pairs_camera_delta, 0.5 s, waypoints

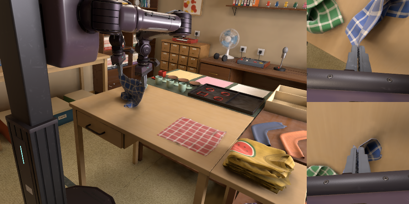R -52 -99 1264, 1 87 50, -49 44 -76, 3. L -202 -177 1374, 4 86 51, -23 51 -83, 2. Base. Camera 1332, 6 -92 -39

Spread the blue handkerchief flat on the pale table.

R: position x=-8 y=-30 z=-43 rotation rx=+2.3 ry=+2.4 rz=-0.4 grip=-3 | L: position x=-25 y=-32 z=-48 rotation rx=+2.4 ry=+5.9 rz=+3.6 grip=-2 | base forward=+0 left=+0 turn_left=+0.0
